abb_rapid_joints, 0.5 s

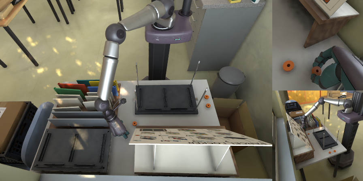R joints 44 88 28 49 11 43 -80, 630 -224 24, -14 12 -98, 85 52 -5, 19, tips 15 30 124, 24 61 125, 6 66 125, -10 43 56, -22 42 51. Torso joints 799. Base. Camera 964 -90 917, -57 -7 -82, -4 100 -6
MoveAbsJ [44.2,88.5,27.9,48.6,11.0,43.1,-79.5], vmax, fine, tool0;
g_MoveTo 18.9;
Set_thumb [15.2,29.6,123.9];
Set_index [23.5,61.2,124.9];
Set_middle [6.3,65.9,125.2];
Set_ring [-10.2,43.0,55.7];
Set_little [-22.1,42.2,50.8];
Set_torso [798.9];
Set_base [0.0,0.0,0.0];

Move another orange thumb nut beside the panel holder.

MoveAbsJ [43.9,90.1,27.9,47.1,11.0,43.0,-80.0], vmax, fine, tool0;
g_MoveTo 3.9;
Set_thumb [15.5,41.6,120.8];
Set_index [22.7,56.0,123.8];
Set_middle [6.2,59.4,122.9];
Set_ring [-10.2,43.6,55.5];
Set_little [-21.7,42.3,50.6];
